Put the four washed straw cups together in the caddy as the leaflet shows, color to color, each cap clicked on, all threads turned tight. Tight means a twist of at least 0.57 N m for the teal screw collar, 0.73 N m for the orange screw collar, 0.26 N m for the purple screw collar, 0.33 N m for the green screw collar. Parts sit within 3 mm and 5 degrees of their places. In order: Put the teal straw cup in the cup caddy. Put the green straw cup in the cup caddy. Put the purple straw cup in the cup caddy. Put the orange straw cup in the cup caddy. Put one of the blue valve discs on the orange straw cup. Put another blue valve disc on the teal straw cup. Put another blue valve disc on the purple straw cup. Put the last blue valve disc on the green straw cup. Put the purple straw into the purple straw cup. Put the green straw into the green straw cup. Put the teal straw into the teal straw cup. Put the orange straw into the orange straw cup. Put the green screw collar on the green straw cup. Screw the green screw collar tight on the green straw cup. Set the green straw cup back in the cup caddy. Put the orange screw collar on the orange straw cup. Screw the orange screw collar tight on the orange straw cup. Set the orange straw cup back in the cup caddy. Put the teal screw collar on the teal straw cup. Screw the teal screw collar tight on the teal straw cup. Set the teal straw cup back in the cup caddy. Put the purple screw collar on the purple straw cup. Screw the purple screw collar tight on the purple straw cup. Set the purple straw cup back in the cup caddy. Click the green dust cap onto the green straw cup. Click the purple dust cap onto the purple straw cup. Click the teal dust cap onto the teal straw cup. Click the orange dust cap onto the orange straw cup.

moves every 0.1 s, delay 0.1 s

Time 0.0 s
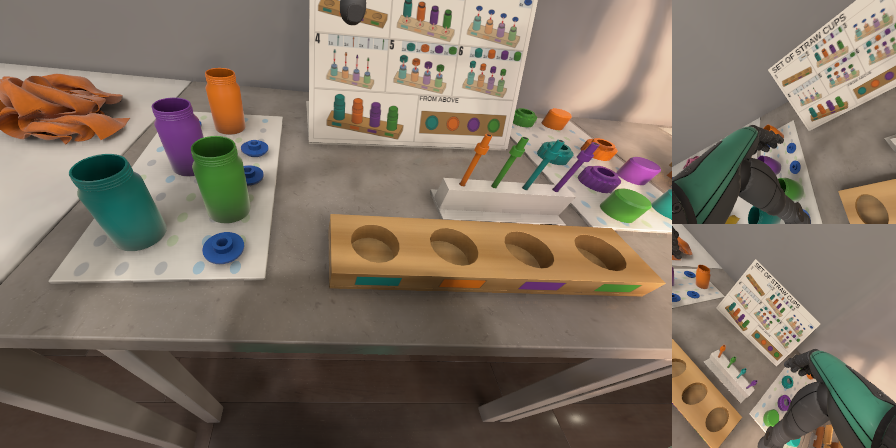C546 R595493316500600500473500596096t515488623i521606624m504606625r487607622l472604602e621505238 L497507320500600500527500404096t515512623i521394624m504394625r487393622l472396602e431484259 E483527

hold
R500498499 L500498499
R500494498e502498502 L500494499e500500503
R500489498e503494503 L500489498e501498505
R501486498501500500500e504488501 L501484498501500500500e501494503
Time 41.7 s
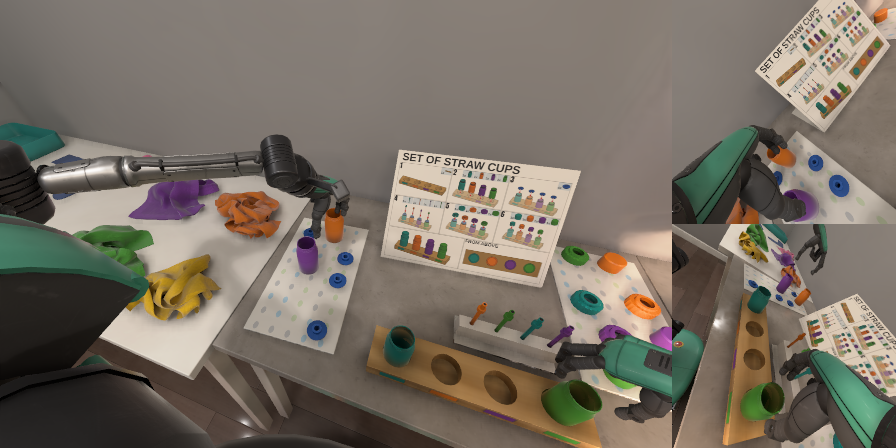C543 R598622288502600504436498577065t515507625i524587626m507586625r490540566l479539560e619539194 L489608369500600500444500417076t515499625i524408626m506408625r490460566l479461560e399544314 E528542

L471530514500501500500
L479523510
L485516507
L492508504
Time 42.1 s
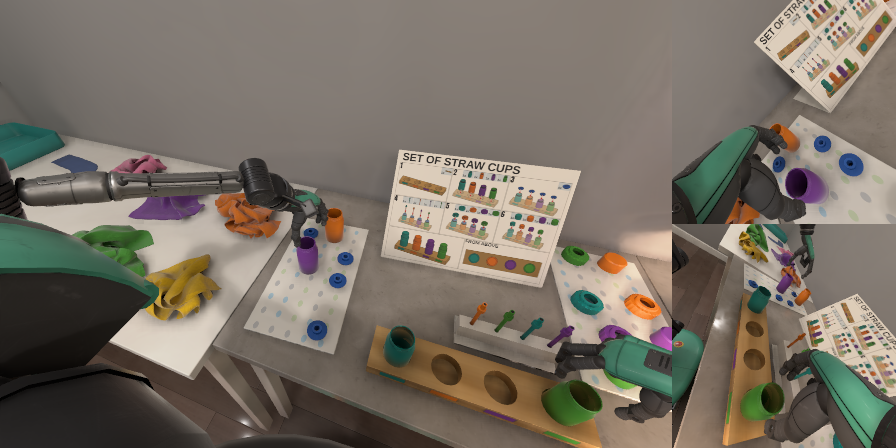C543 R598622288502600504436498577065t515507625i524587626m507586625r490540566l479539560e619539194 L479619373500600500443500418076t515499625i524408626m506408625r490460566l479461560e397545311 E528542

hold
hold
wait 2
L500500500500501500500
hold
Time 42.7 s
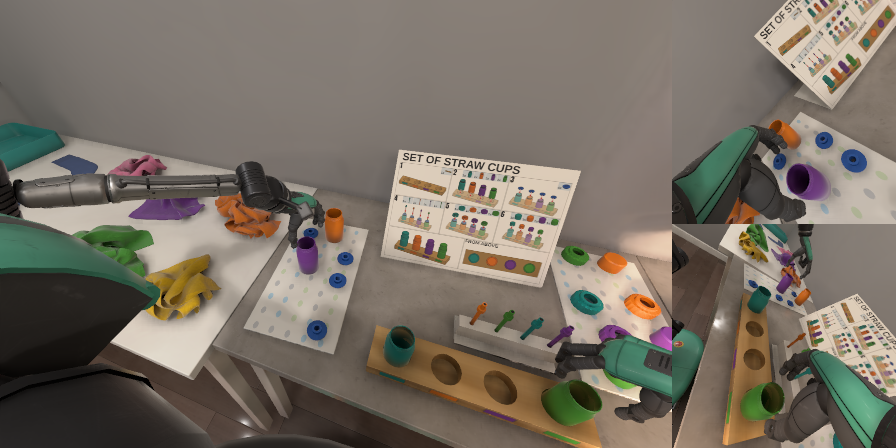C543 R598622288502600504436498577065t515507625i524587626m507586625r490540566l479539560e619539194 L479619374500600500443500418076t515499625i524408626m506408625r490460566l479461560e396545311 E528542

hold
L498505499t500499500i500501500m500502500
L497511498t500496500i500504500m500504500
L498518498t500498500i500501500m501500500
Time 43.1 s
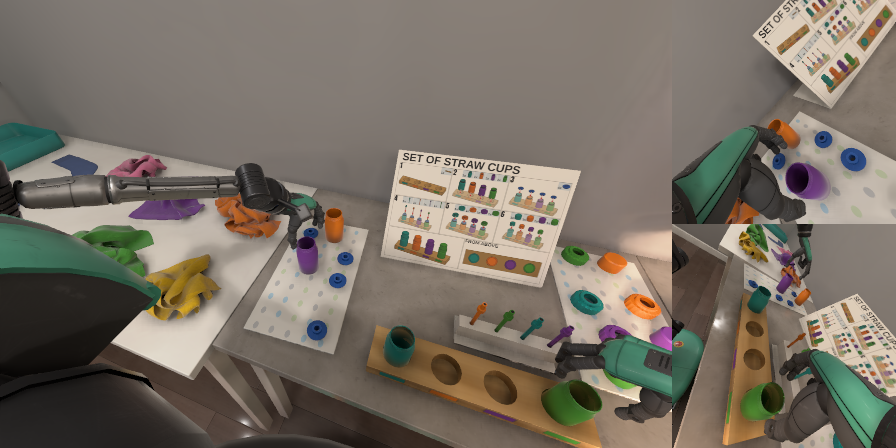C543 R598622288502600504436498577065t515507625i524587626m507586625r490540566l479539560e619539194 L478622374500600500442500418073t515498625i524409626m506410625r490460566l479461560e396545310 E528542

L499524499t500491500i500504500m500504500r500500499l500500499
L499525499t500499500i500502500m500502500r500499500l501500500
L500522500t500494500i500503500m500504500r500500499
L500517500t500502500i500501500m501500500r500500501l500500501
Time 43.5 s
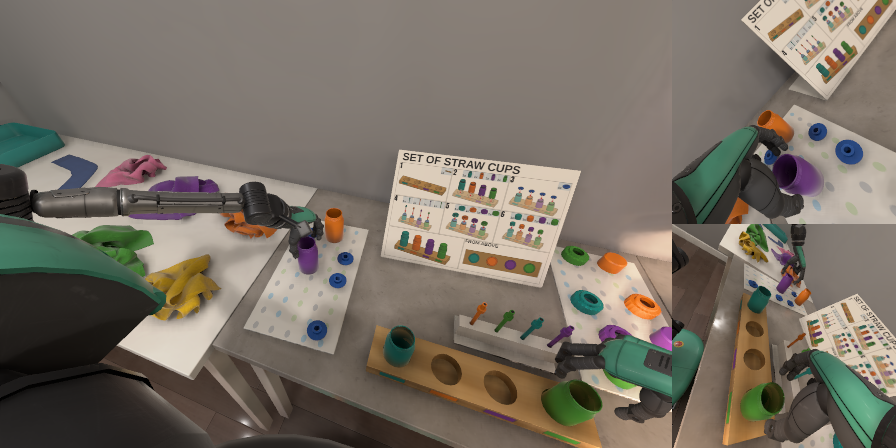C543 R598622288502600503436498577065t515507625i524587626m507586625r490540566l479539560e619539194 L478631373500600500442500418065t515493625i524412626m506412625r490460566l479461559e398548311 E528542

L500511500m500499500
L500506499i500499500m500499500
hold
hold
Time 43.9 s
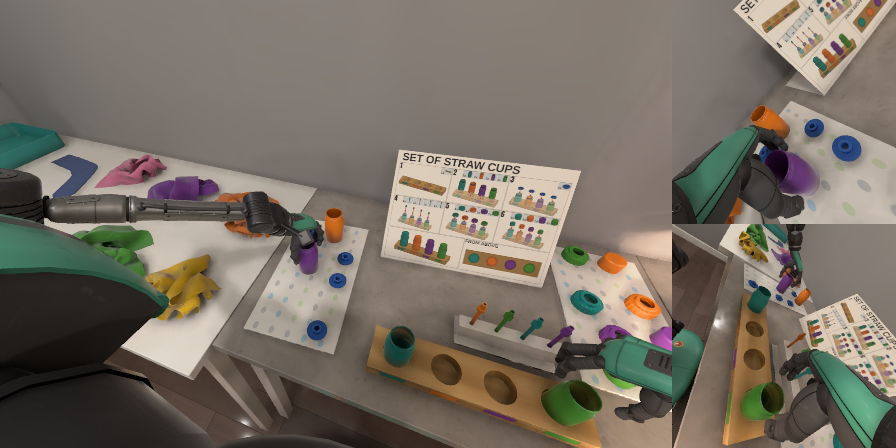C543 R598622288502600504436498577065t515507625i524587626m507586625r490540566l479539560e619539194 L478635373500600500442500418067t515494625i524412626m507412625r490460567l478461560e399550312 E528542

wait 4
Lt500496500i500504500m500505500
hold
Lt500496500i500505500m500505500
Lt500496500i500505500m500505500
Lt500496500i500505500m500505500
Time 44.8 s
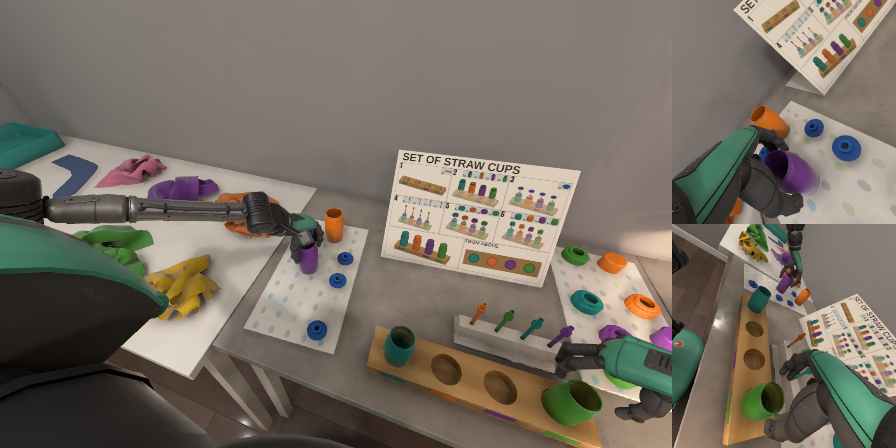C543 R598622288502600504436498577065t515507625i524587626m507586625r490540566l479539560e619539194 L478635373500600500442500418059t515491625i524416626m506417625r490460567l478461560e399550312 E528542

Li500505500m500505500
Lt500496500i500505500m500505500
Lt500501500i500505500m500499500
Lt500497500i500501500m500502500r500500499l500500499
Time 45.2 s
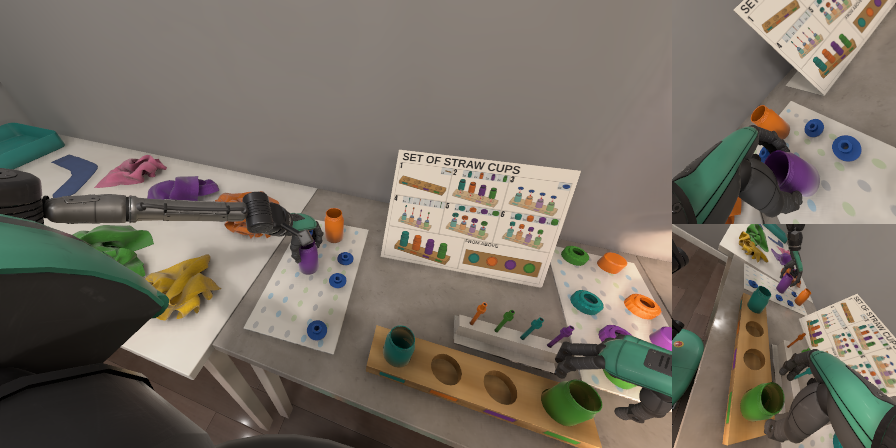C543 R598622288502600504436498577065t515507625i524587626m507586625r490540566l479539560e619539194 L478635373500600500442500418051t515488625i524422626m506422626r490460567l478461560e399550312 E528542

Lt500488498i499504499m500506498r500500497l501500498
Lt501479497i499508499m500510498l501500497
Lt501478496i499510498m499511497r500500497
Lt502477496i499512498m499512497r500500497l501500497
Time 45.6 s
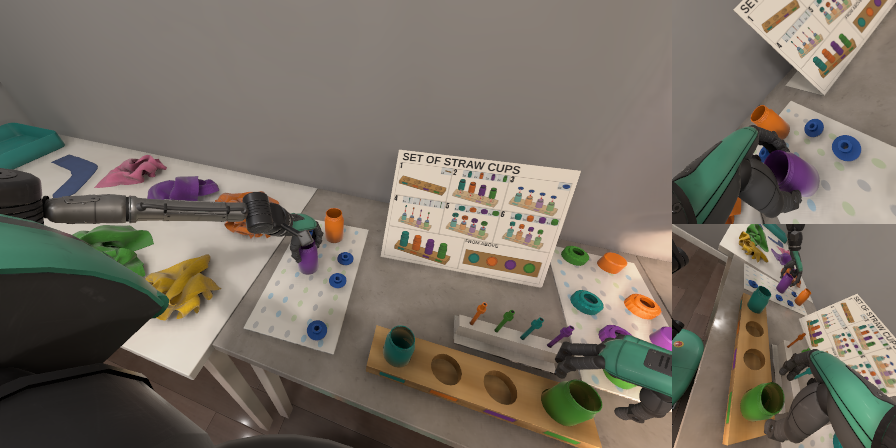C543 R598622288502600503436498577065t515507625i524587626m507586625r490540566l479539560e619539194 L478635373500600500442500418049t515486624i524423625m507422625r490460564l479461558e399550312 E528542

Lm500513497r500500497
Lr500500497l501500498
Lm500512497r500500497l500500498
hold
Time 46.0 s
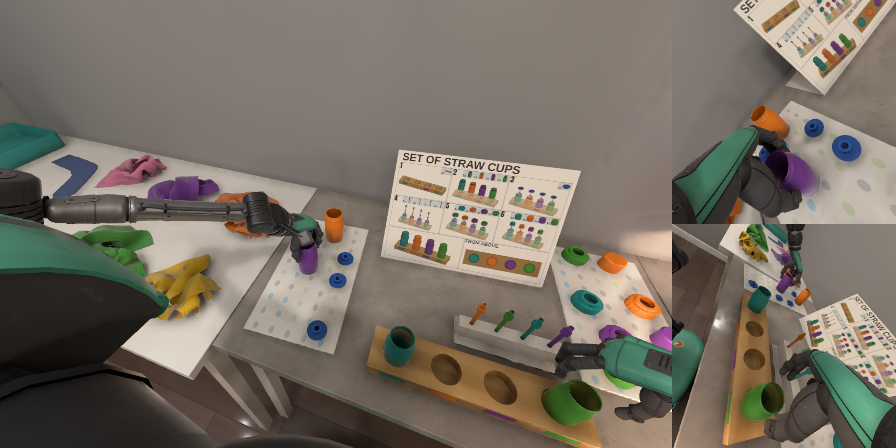C543 R598622288502600504436498577065t515507625i524587626m507586625r490540566l479539560e619539194 L478635373500600500442500418048t515486624i524423625m507423625r490460560l479461555e399550312 E528542

R501495500 L500495500t501477496r500499497l500500498
R502488502 L500488500
R504479504 L506481496
R506468505 L516477488500501500500r499499499l500499499e499493501
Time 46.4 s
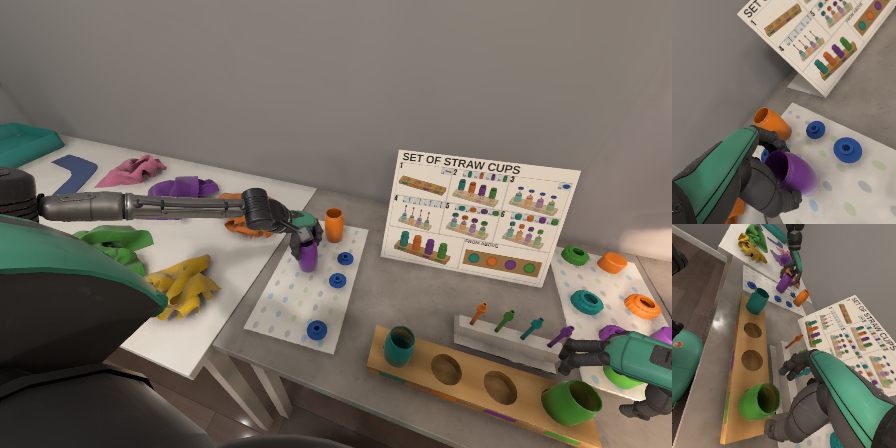C543 R599617289502600504436498577065t515507625i524587626m507586625r490540566l479539560e619539193 L479631372500600500442500418048t515486624i524423625m506423625r491459558l479461553e398549312 E528542

R508458507 L526476479500502500500e502494504
R510451508 L533475473500503500500
R510447509 L538476470500503500500r500499499l500499499
R511446510 L540478469500503500500
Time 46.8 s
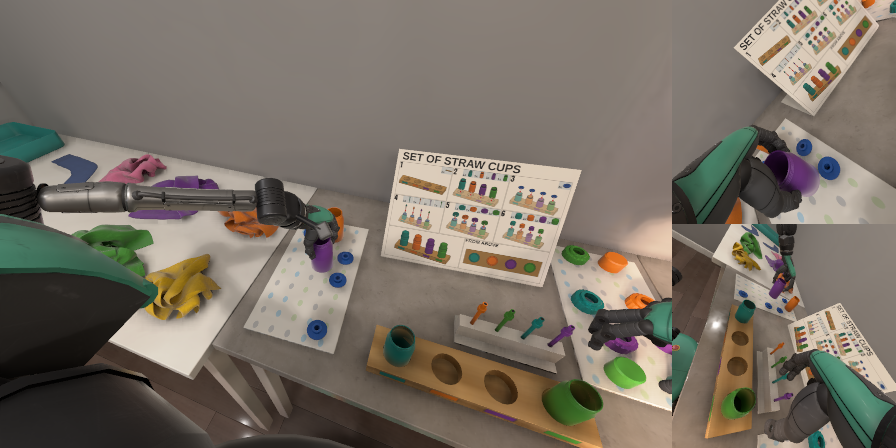C543 R603596292502600504436498577065t515507625i524587626m507586625r490540566l479539560e619536191 L492620362500600500439500421048t515486624i524423625m506423625r490458557l478459552e400547314 E528542

R510449509 L540480468500503500500
R508455508 L540481468500503500500
R506464506 L541481468499503500500
R505475504 L541483468499503500500e531506519
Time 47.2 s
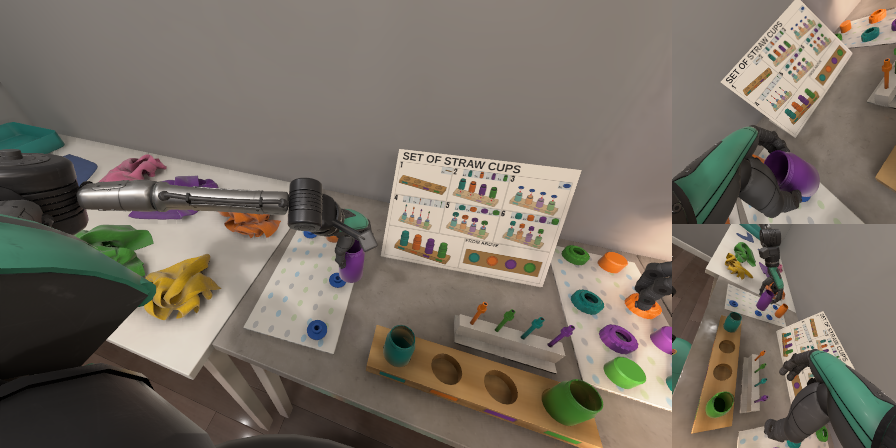C543 R607577295502600504436498577065t515507625i524587626m507586625r490540566l479539560e619533194 L510611347500600500436500423048t515486624i524423625m506423625r490458556l478459551e410551321 E528542

R503485503e499493504 L541485467500504500500
L541485467500504500500
L541486467500503500500
R500501499 L542488467500503500500
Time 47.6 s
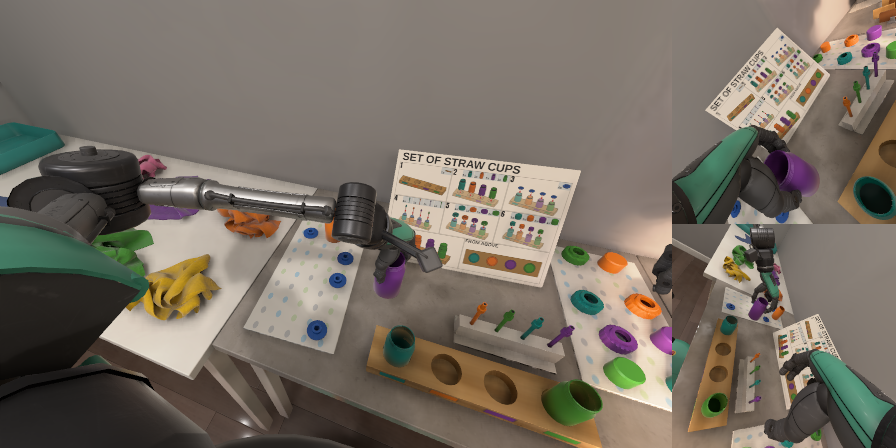C543 R608573296502600504436499577065t515507625i524587626m507586625r490540566l479539560e619531195 L526606335500600500432500426048t515486624i524423625m506423625r490458556l478459551e422553327 E528542

L543490466500504500500
L542492466500504500500e551505507
L542495466500503500500e552503504
L543497466500503499500
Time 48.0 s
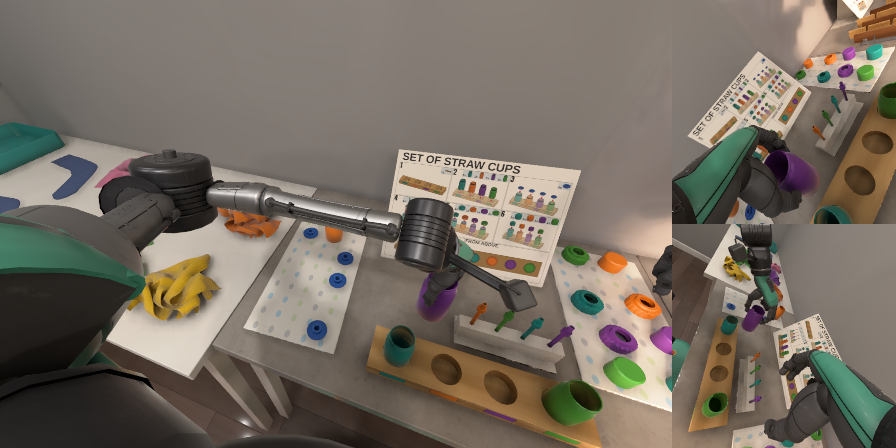C543 R608573296502600503436499577065t515507625i524587626m507586625r490540566l479539560e619531195 L545602320499600500429500430048t515486624i524423625m506423625r490458556l478459551e443557331 E528542

L543501466500503499500
R500499500 L542507466500503500500
L539515468500504500500e545508486
L536524471e538510484
